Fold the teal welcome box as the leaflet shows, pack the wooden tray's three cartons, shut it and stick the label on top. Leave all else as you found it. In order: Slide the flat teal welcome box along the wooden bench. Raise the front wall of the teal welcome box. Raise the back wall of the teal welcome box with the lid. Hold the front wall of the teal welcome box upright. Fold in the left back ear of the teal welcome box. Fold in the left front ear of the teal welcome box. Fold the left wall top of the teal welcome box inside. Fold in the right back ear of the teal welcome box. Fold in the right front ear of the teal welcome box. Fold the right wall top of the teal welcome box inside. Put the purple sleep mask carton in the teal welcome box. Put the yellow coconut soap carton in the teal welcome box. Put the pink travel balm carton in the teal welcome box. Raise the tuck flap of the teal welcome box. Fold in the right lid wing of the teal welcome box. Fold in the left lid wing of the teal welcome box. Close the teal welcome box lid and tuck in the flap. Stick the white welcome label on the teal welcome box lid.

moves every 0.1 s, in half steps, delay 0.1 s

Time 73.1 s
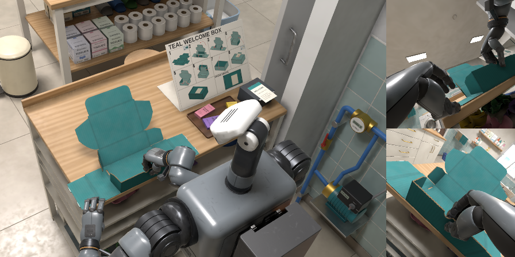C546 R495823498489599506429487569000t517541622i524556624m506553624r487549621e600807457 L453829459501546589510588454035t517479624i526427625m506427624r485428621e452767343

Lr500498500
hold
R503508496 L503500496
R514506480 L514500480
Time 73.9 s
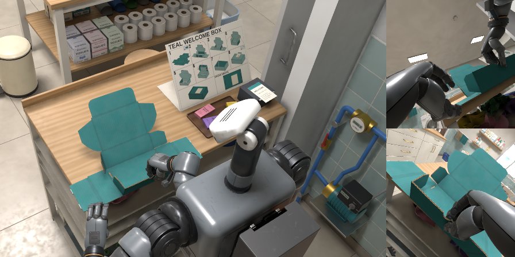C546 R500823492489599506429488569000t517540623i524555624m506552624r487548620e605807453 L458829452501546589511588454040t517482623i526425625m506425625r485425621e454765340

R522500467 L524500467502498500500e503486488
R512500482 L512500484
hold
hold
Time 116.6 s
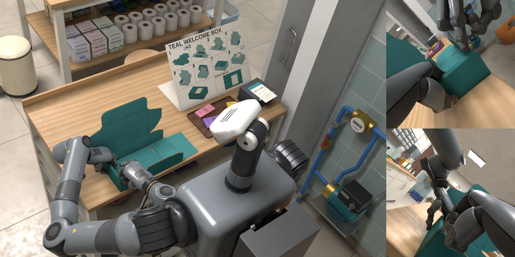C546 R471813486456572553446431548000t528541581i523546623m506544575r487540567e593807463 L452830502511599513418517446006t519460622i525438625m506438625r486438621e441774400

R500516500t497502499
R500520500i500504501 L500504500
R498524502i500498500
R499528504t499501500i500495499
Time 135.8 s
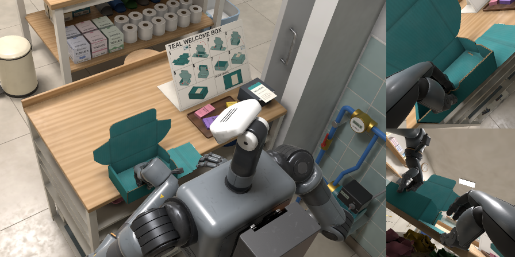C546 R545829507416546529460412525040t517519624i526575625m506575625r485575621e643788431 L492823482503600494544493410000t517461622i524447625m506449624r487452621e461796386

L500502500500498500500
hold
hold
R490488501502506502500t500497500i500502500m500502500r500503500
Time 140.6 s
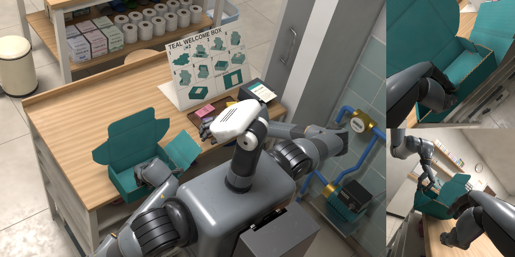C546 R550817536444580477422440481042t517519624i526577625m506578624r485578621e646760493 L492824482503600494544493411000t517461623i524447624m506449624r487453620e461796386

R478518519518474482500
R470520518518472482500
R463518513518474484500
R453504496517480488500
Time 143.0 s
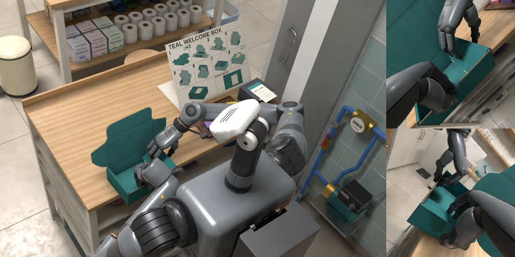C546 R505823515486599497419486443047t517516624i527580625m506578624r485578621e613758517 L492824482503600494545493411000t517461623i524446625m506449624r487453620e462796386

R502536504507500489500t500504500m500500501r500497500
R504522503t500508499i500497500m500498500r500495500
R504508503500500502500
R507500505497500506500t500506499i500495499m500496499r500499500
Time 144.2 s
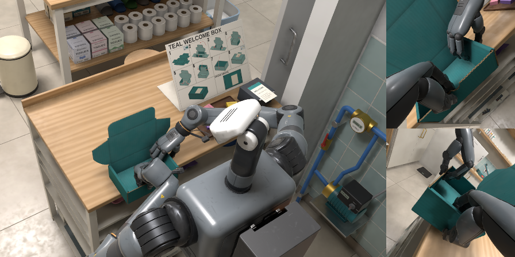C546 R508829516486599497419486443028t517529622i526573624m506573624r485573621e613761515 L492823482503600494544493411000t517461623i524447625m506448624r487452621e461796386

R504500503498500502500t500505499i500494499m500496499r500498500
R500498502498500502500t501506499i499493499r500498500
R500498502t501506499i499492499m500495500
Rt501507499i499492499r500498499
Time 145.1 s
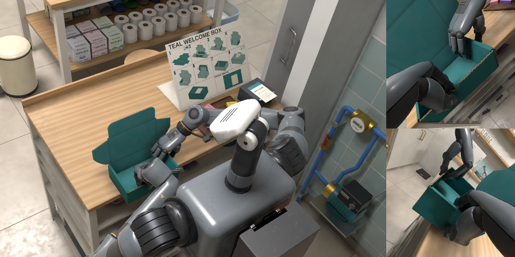C546 R508829517484599495419484443020t517533622i526570624m506570624r485570621e614762515 L492823482503600494544493411000t517461623i524447625m506448624r487452621e461796386

Rt502515495m500493498r500498500
R502500502495500507500t502516495i499487497
R502498502491500511500 Lt505465480i498526485
R504498501490500515500t502518494i499486497m500492498r500497499
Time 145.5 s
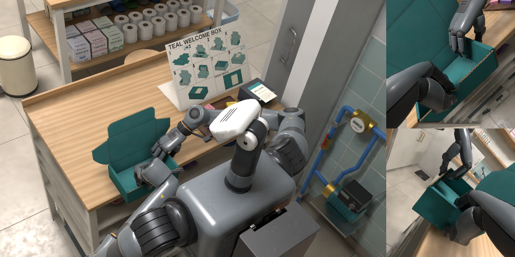C546 R508829517481598493420480443019t517534622i526569625m506570624r485570621e615762514 L492823482503600494544493411000t517461623i524447625m506448624r487452621e461796386

R502498502490500515500t502519493i499485496m500491497
R502498502t502519493i499484496m500490497
R500498500497500504500t503519492i499484495m500490497r500497500
Rt503520492r500497500
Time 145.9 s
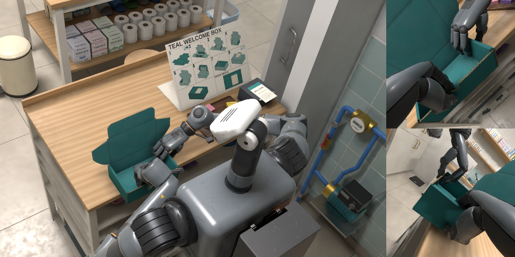C546 R509829517473596488422471445013t517537621i525566624m506566624r486568620e617766511 L492823482503600494544493411000t517461623i524447624m506448624r487452621e461796386

Rt504521491i499486495m500492497
R498498498500500500500t504522491i499486495r500497499
Rt504523490i499486495m500492497r500497499
Rt504522490i499487496
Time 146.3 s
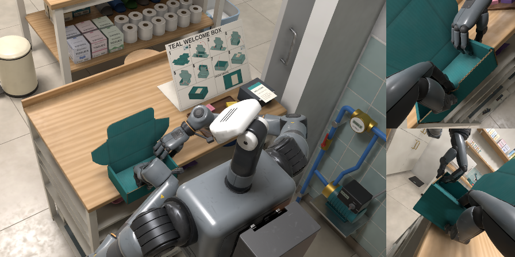C546 R509829517473595488422471445007t516539621i525561623m506563623r486565620e617766511 L492824482503600494545493411000t517461623i524447624m506448624r487452620e461796386

Rt505523489i499487496m500493498r500498500
Rt505524488i499486495m500493498
R500504500496500502500t506526488i499486495m500492498r500498500 L500502502496502500500
R502512504492498503500t506527486i499485494m500492497r500497500 L500502504492502503500t504469484i498523488m500504498r500503499
R496512515492498503500t506528486i499484494m500491497r500497499 L494502515t501486495i499510496m500502499r500501500
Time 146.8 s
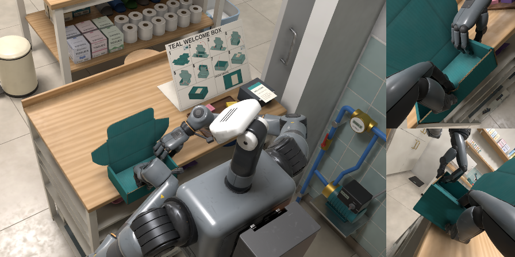C546 R509829517473595487422470445004t516540621i525560623m506561623r486564620e617767511 L492824482503600493544492411000t517461623i524447624m506448624r487452620e461796386

R483506526t506529485i499482493m500490496r500496499 L485502524496500500500t500501500i500499500m500499500r500499500
R478500531 L478502531t500501500m500499500
R476500531t506530483i498481492 L476502531i500501500m500500499e491492523
R478500531 L478500531i500500499m500499500e491490521
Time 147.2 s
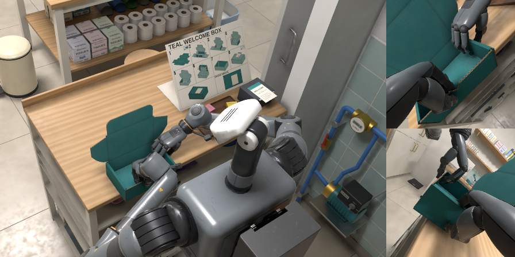C546 R506831521472595484423468445004t516541621i525560624m506561624r486563620e612769512 L489824487501599489544490411001t517463623i524445625m506447624r487451621e461795391

R478500533 L478500531t500501499i500498499m500498500r500498500e493492521
R478500533 L480502531t500508500i501491500m500490501r499492500
R478500531 L480502531t500505500i501494500m500495500r499491500
R477500529 L478498533t500508501i501492500m500492500r499487500
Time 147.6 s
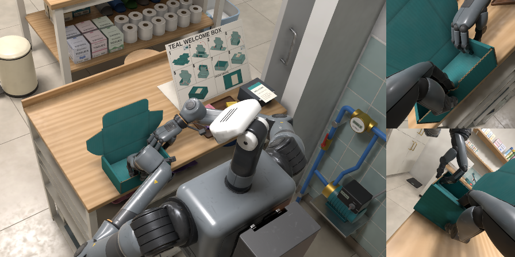C546 R501831528472595484423468445004t516541621i525560624m506561624r486563620e604770513 L484824493502599489545490411005t517465622i524442624m506444624r487449621e459794396

R478498531 L478498531t500503501i500498500m500496500r499492500
R478498531 L478500531t500507500i501494500m500491500r499489500
R477500529 L480498531t500508500i501492500m500490500r499490500
R486500520t507529485m500489495r500496499 L486466520t500506500
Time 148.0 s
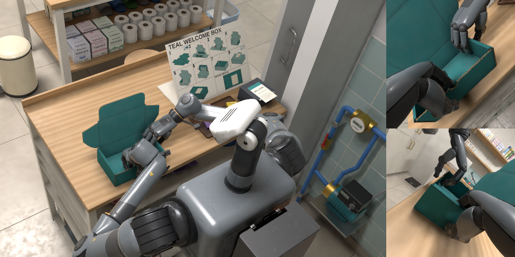C546 R496831535472595484423467445003t516542620i525561624m506561624r486563620e596770514 L479824500502599489545490411020t517472623i525435624m506436624r486436620e459792400

L497430504t500501500i500499500m500499500r500499500
L503422492509504505500t500501500i500499500m500499500r500499500
L504438487518508512500e480488484
L503460488524512515500i500499500
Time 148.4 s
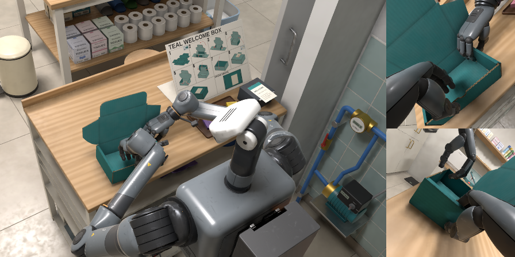C546 R494831538472595483423468445003t518542621i525561624m506561624r486562620e593770515 L478813502501600492544493410031t517477623i526430624m506430624r485430620e457790404

L501476490526514515500t500499500m500500501r500500501
R498500500 L501486492528512515500t500496500i500501500m500501500
L501490492528512513500t500499500i500500501
Rt503528484i498479491m500489495r500496499 L503494492528512513500t500496500i500502500m500501500r500501500
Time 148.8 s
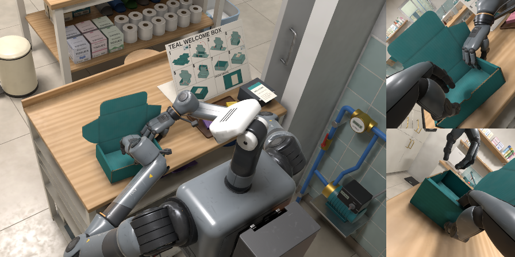C546 R494831538472595484423468445003t519542621i525562624m506561624r486561620e593770515 L478806501489599511535515407031t517477623i526429624m506429625r485428621e454789396

L501498492528512513500t500501500i500501500
L501500494519508508500
L500500496
hold
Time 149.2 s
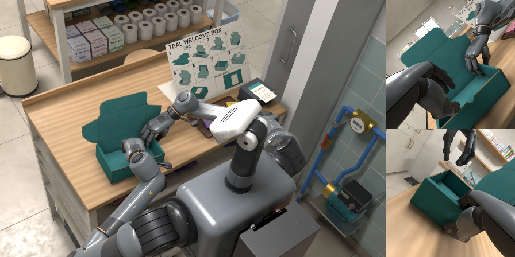C546 R494831538472595484423468445003t517542621i525562624m506561624r486561620e593770515 L478805500482594530525534409029t517476623i526430625m506430625r485429621e453790385

hold
hold
Lt509496501i501491501m500498501
Lt536479495i503473499m500484504r499491501
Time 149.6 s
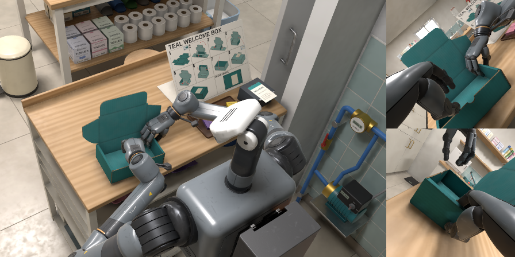C546 R494831538472595484423468445003t517542621i525562624m506561624r486561620e593770515 L478805500482594530525534409030t517476623i526430625m506430625r485429621e453790385

Lt550459481i505448488m500455501r497472501
Lt542443464i506441476m500434487r495444489
Lt508439456m500441479r495444482
Lt490456467r495456475
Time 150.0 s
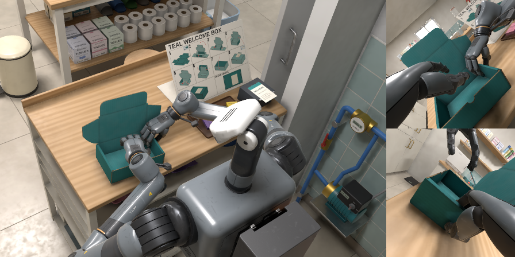C546 R494831538472595484423468445003t517542621i525562624m506561624r486561620e593770515 L478805500482594530525534409041t573431599i532372611m506375623r482388619e453790385

Lt491481486i501495495m500487489r499487491
Lt494496498i500503503m500497497r500495496
Lt497511508i497530521m500530515r502517512
Lt490524512i493563527m500580509r506561514
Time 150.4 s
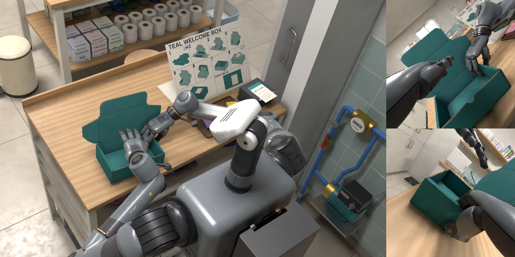C546 R494831538472595484423468445003t517542621i525562624m506561624r486561620e593770515 L478805500482594530525534409026t562400577i533363604m506353608r479362604e453790385

Lt479538510i492576518m500595477r508592486
Rt504527486r500495498 Lt467545499i494562503m500569456r506577453
Lt472535494m500528462r502538451
Lt483520496i499515496
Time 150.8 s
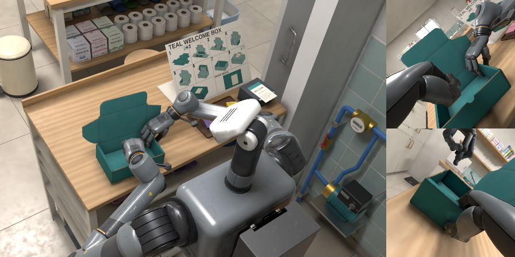C546 R494831538472595484423468445003t517542621i525562624m506561624r486561620e593770515 L478805500482594530525534409000t537442587i524444626m506453588r487458583e453790385

Lt491507495m500502493r500501492
Rt504526486i499480492r500496498 L502500502i500495502m500500494r500500497
Rt503520491i499484494m500491496r500497499 L513502506510500503500t491503496m500500496r500500498
Rt502513495i499488496m500493497r500498499 L528506513523500507500t492504496
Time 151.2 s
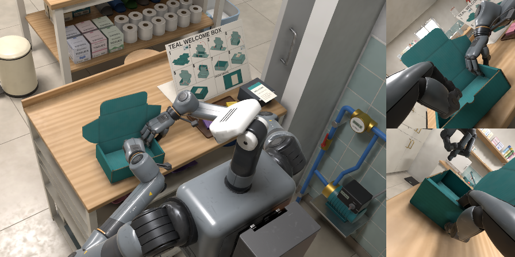C546 R494831538472595484423468445003t517542621i525562624m506561624r486561620e593770515 L478805500482593531525535410000t535452586i523461620m506456576r487460567e453790385

Rt501508497i500491497m500495498r500499500 L540510517527498509500i501490504
Rt501506498i500493497 L547512522529496510500t492503495i501491504
Rt501504499i500494498m500496498 L554516532529496508500t492504496e544530515
Rt500503499i500494498 L561518539527496509500e546528529
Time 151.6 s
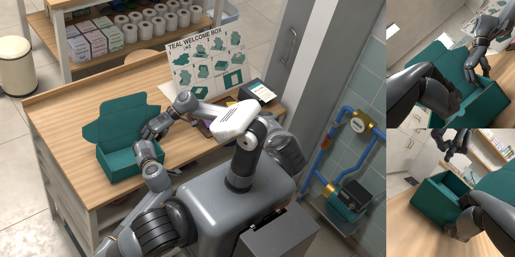C546 R494831538472595484423468445005t517540621i525562624m506561624r486562620e593770515 L487807505475584548523554419000t534456585i523457622m506456575r487460567e461795384

Rt500502500i500495499m500497499r500499500 L564520547525496507500i500498500e550528542
Ri500495499 L563522551521494505500t499500497e553524552
Rm500498499 L543516537513496504500
Rt500504499m500497499 L518506516i500498501
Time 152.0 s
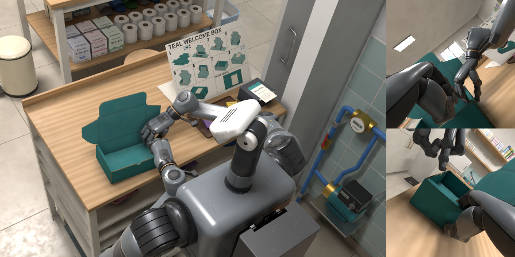C546 R494831537472595484423468445006t517539622i525562625m506561624r486561621e593770515 L498811514469574559523566429000t527458582i523453624m506456575r487460567e471801393

hold
hold
Lt500499499i500499500
Rt500503499 Lt498498499
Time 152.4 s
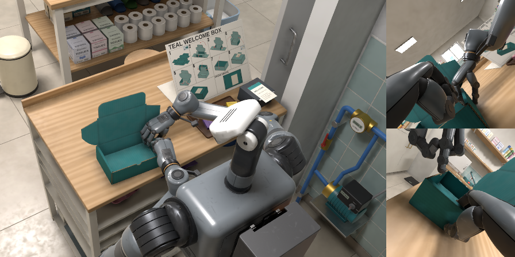C546 R494831538472595484423468445006t517539622i525562625m506561624r486561621e593770515 L500812516468573561523568430000t527458581i524452624m506456575r487460567e473802395

L498500502
hold
hold
hold
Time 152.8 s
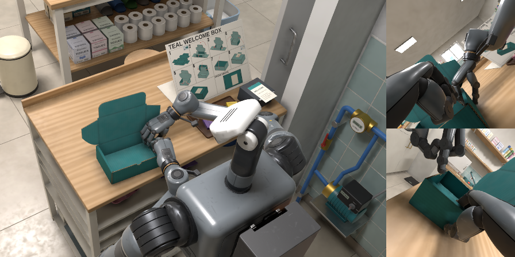C546 R494831538472595484423468445006t517539622i525561625m506561624r486561621e593770515 L500812516468573561523568430000t525457581i523453624m506456575r487460567e473802395

hold
L504514503
L507526505
L505526505
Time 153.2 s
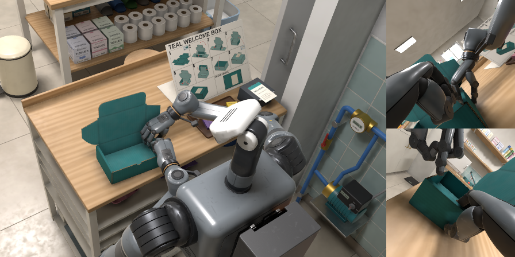C546 R494831538472595484423468445006t517539622i525561625m506561624r486561621e593770515 L500814517468573561523568430000t525457581i523453624m506456575r487460567e473802395

L502522502
L500518500
L500518500
L500522500
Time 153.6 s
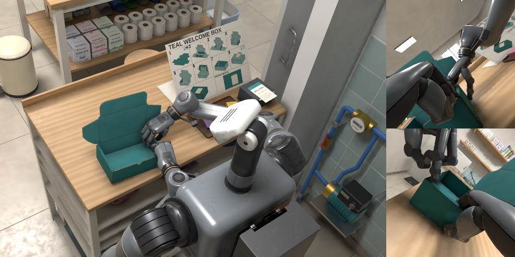C546 R494831538472595484423468445006t517539622i525561624m506561624r486561621e593770515 L501818517468573561523568431000t525457581i524453624m506456575r487460567e474802396

L500524502i500499500
L498528502
L497530504
L495532505496498500500
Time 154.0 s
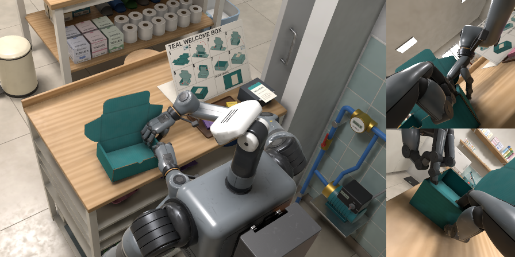C546 R495831537471594484423467446006t516538622i525561624m506560624r486561621e593770514 L501819517469572562523570432000t525456581i524449625m506456575r487460567e475802395

L495534505t499500499i500504499
L493536507t499500500i500505498
Rt502505498i500497499 L491536507i499507498
Rt502506498 L487534508i499512496
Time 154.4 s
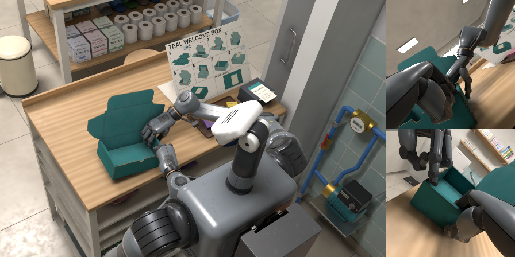C546 R495831537471594484423467446006t516537623i525560624m506560624r486561620e593770514 L502820517469571563523570433000t524456581i524445626m506456575r487460567e475802395

Li499515495
Rt503506499 Li499516494
R494502501 L483532508i499517494
L483528508i498519493
Rt503507498 L483506506i498520492
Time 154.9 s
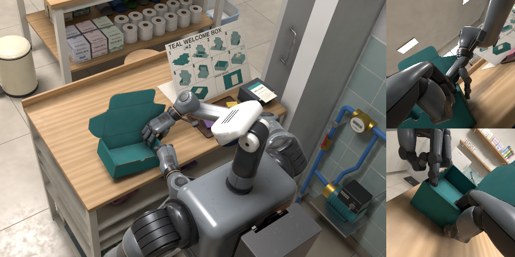C546 R495830537471595484423468446007t516537623i525560624m506560624r486561620e593770514 L503820517469570564523571433000t524456581i524444627m506456575r487460567e475802395

L482480504i498520492e492496503
R498502502 L482460498492502497500i499518492e484494498
R500502504 L478446487491506493500e474490485
R499502506500496500500i500496499 L458456469488512487500t500499500i500498501e455480459
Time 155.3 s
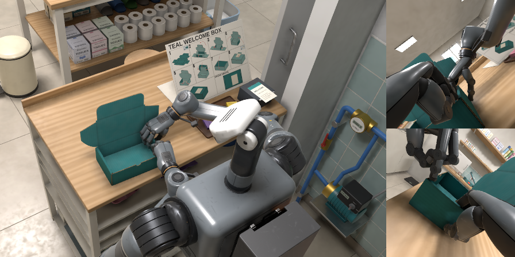C546 R494831537472594484423467445006t517538622i525561624m506561624r486561621e593770515 L500817517469572561523569431000t524456581i523459621m506456575r487460567e473802395

R493502509500490500500t501505499i500496499 L438472455484518482500i501493504e434466440
R490502513500488500500 L423486447479518480500i501492504e421452431
R489502511500490500500t501504499i500497499m500498500 L417490446477516479500e417438434
R493502507500494500500t500501500i500499500m500499500 L413494448474510483500i500499500e420428443
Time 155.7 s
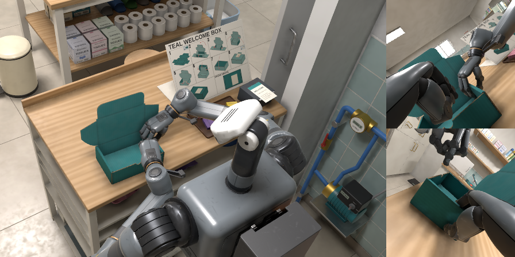C546 R493831539473594482426467441006t517539623i525562625m506561624r486561621e587769515 L489808508485582555523557421000t524456581i523455623m506456575r487460567e460795384

Rt500499500i500501500m500501500r500501500 L414494452472506489500e426420455
Rt500498500i500501500m500502500r500502500 L410494457473502491500e433412462
R502494500t500498500i500502500m500502500r500503500 L407496461473498491500i500499501e440408469
R500456496t500497500i500502500m500503500r500503500 L403500466471496493500
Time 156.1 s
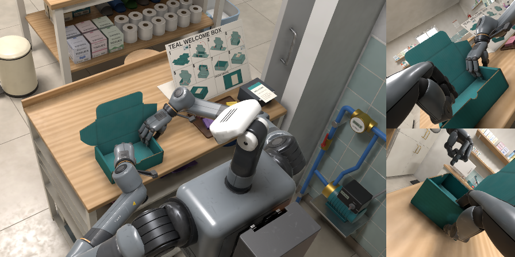C546 R492831540473595481428468439009t517537623i525563625m506562625r486562620e584769515 L470807497497592539523539411000t524456581i523454623m506456575r487460567e444778373

R501416490500500498500t500493500i501505500m500506500r499506500 L401500468471496493500
R508410483507508491500t500489501i501506500m500507500r499507500 L400498472473496493500
R515430476514518482500i500504500 L400498474475496493500i500501500
R517448472515522478500 L399500478475494493500
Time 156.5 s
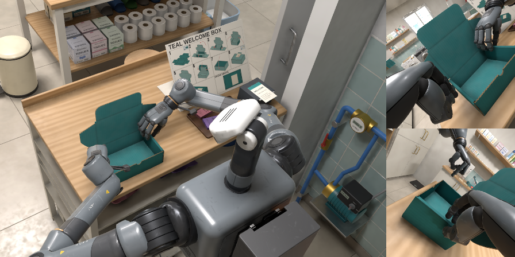C546 R493817538476596484425471440021t517531623i525568625m506567625r486568620e592763518 L449806489501598520527519406000t524456581i524453624m506456575r487460567e435759368

R515462474514524480500t500497500 L405502483477492495500
R510480485509516489500 L440502491485494496500i500501500
hold
Rt500499500 L498500500
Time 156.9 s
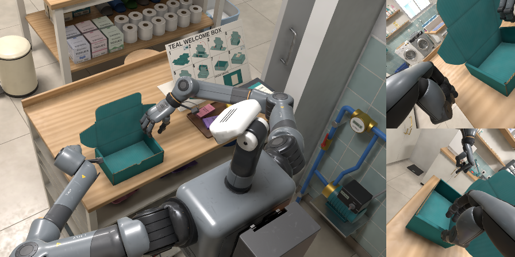C546 R497809534487599497414488450029t517525624i526570625m506570625r485570621e603752521 L431806485505600506532504405000t524456581i524452624m506456575r487460567e432748369

hold
R504498498500502500500t500497500i500502500m500502500r500502500
R517484492500516500500i500503500 L502500500
R537470487498530502500m500502500
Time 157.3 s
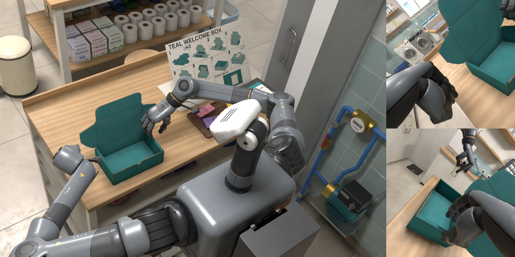C546 R497809534487599497414488450030t517524624i526570625m506570625r485570621e603752521 L431806485505600506532504405000t524456581i523453624m506456575r487460567e432748369

R551466490497536506500t500497500i500503500m500503500r500502500
R556470497499536506500t500498500
R561476507499536508500t500497500i500503500m500503500r500503500
R566480514497536510500
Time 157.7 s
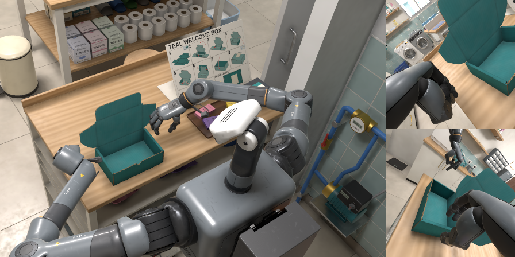C546 R506803532484599500405485473037t517520624i526574625m506574625r485573621e619745518 L431806485505600506532504405000t524456581i523453624m506456575r487460567e432748369

R573482519497534512500t500497500i500502500m500502500r500503500
R580484524500534514500m500502500 L500500500
R584486528502534514500t500498500i500502500m500502500r500502500
R582488530502534514500t500498500m500502500r500502500
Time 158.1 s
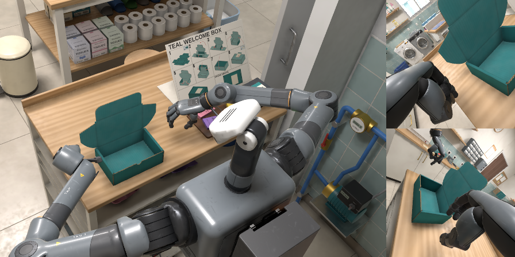C546 R521798537476597504403476499042t517518624i526576625m506576625r485576621e636736508 L431806485506600506532503405000t524456581i523453624m506456575r487460567e432748370

R570490528501530512500t500498500i500502500m500502500r500502500
R556494525503526508500t500498500
R549496524503524506500i500502500r500501500
R550498526502526504500t500498500i500502500m500502500r500502500
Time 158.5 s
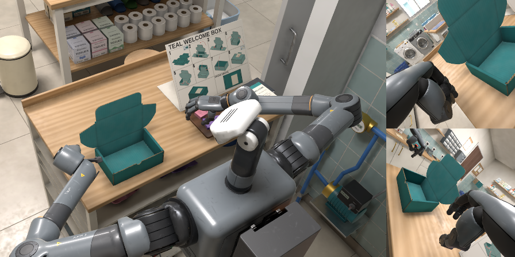C546 R536796543469594512408467521046t517516624i526578625m506578625r485578621e647728497 L431806485505600506532504405000t524456581i523453624m506456575r487460567e432748370

R552500528502528502500
R550502530500532502500t500497500i500502500m500503500r500503500
R546506533498536500500i500502500
R539512538498536496500t500497500i500503500m500502500r500503500
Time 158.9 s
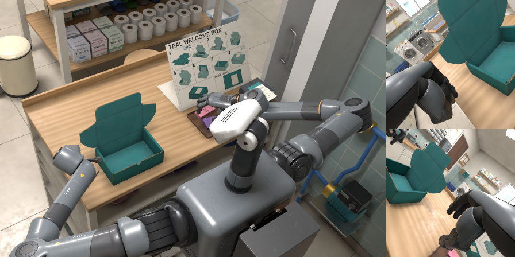C546 R547795549470594519415465539050t517514624i527580625m506580625r484580621e652726490 L431806485505600506532504405000t524456581i523453624m506456575r487460567e432748370

R531516540495536493500
R525518539493532491500t500497500i500503500m500503500r500503500
R520514534493526493500m500502500
R518512528495522495500
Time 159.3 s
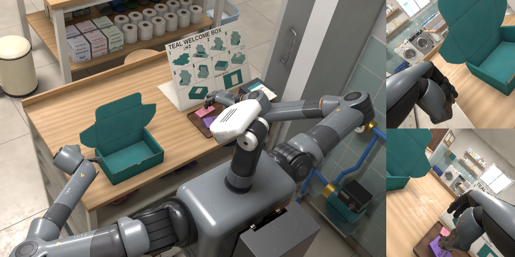C546 R555799557480596521427471561056t516511624i527583625m506583625r484583621e650719492 L431806485505600506532504405000t524456581i523453624m506456575r487460567e432748370

R517516524493520493500i500501500m500501500
R516522532489524493500t500499500i500501500m500502500r500501500
R515528542487528492500
R512534547483532490500t500498500i500502500m500502500r500502500
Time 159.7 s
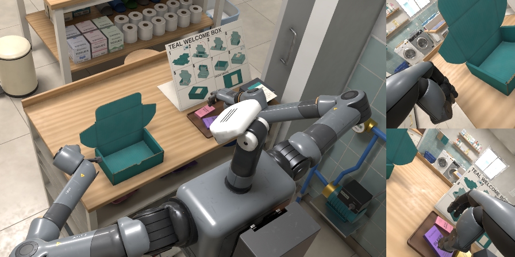C546 R558801563486597519435477572059t516509624i527584625m506584625r484585621e649722494 L431806485505600506532504405000t524456581i523453624m506456575r487460567e432748370

R510536547481532490500
R508538545479532493500t500497500i500503500m500502500r500503500
R508536545481530492500
R504524530487520496500
